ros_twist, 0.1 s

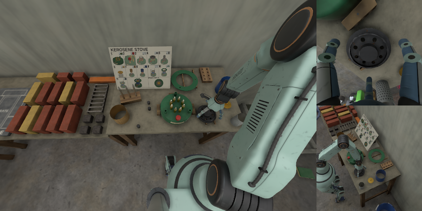R 356 -129 55, 1 0 -100, 42 -91 0, 142, tips 0 -82 147, 71 41 147, -71 41 147. Base. Head 0 62. Camera 35 210 747, 46 0 -89, 0 -100 0

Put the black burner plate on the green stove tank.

twist: {linear: {x: -0.001, y: 0.005, z: -0.006}, angular: {x: 0.00, y: 0.00, z: 0.17}}
gripper: {position: 0.142}
thumb: {thumb_x: 0.000, thumb_y: 0.000, thumb_z: 0.000}
index: {index_x: 0.000, index_y: 0.000, index_z: 0.000}
middle: {middle_x: 0.000, middle_y: 0.000, middle_z: 0.000}
cmd_vel: {linear: {x: 0.000, y: 0.000}, angular: {z: 0.00}}
head: {pan: 0.00, tilt: 0.00}
